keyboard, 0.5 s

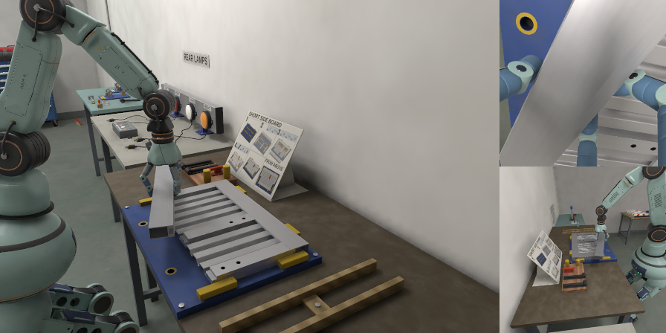R -244 456 977, 0 100 -3, 98 1 19, 48, tips 0 -45 147, 19 18 142, -19 18 142. Base. Camera 1347, -1 37 93, 100 1 0

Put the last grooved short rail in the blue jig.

> d3 f17 s110 q15 j1 x15
